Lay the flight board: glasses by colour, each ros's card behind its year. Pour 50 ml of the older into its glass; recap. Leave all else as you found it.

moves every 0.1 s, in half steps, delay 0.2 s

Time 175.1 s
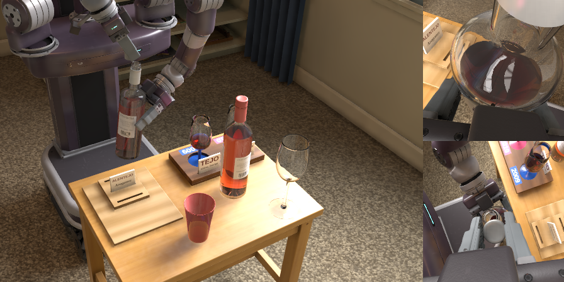C537 R459654548542590516536499407030e391554561 L453705544436549441432500573075e504613558

R517510514483500527500
R514508514483500527500
R514508511486500527500
R511506509489500520500
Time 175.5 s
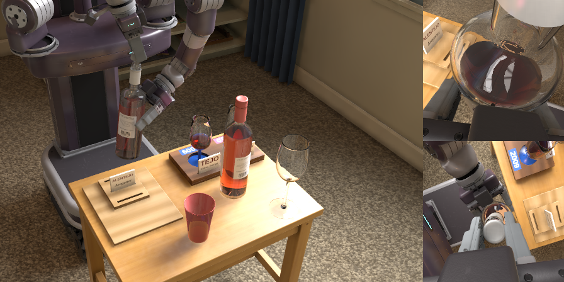C537 R462657550522597505537497407030e401553559 L453705544436549441432500573075e504613558

R505504507493500512500
R500508503
R496512499499500502500
R491510498
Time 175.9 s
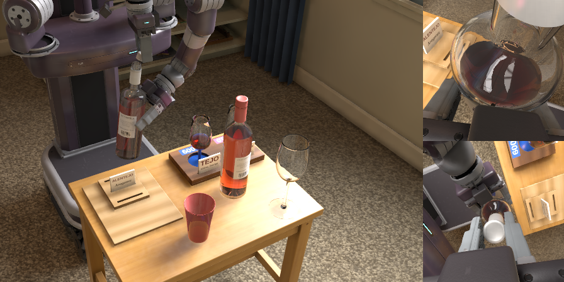C537 R465659552505600496538495408030e411555560 L453705544436549441432500573075e504613558

R487504497
R484502495
R482500493
R485500496
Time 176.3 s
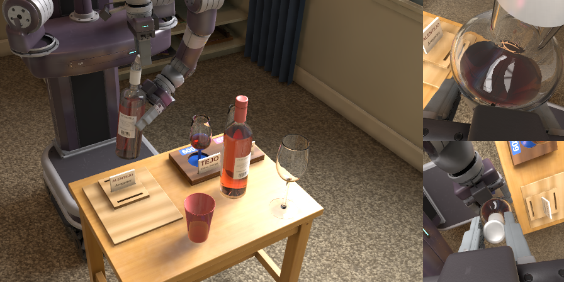C537 R464661552505600496538494408030e411555560 L453705544436549441432500573075e504613558

R487500497
R491502498502500491500
R494504501507500482500
R495504503512500476500
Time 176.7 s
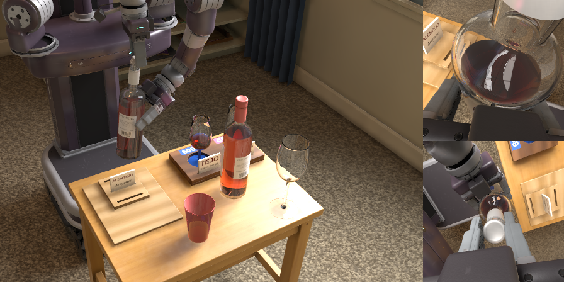C537 R461662550506600497538494408030e408555560 L453705544436549440432501573075e504613558

R499504504514500470500
R502504504512500469500
R503502502511500473500
R503504500505500484500e491506498
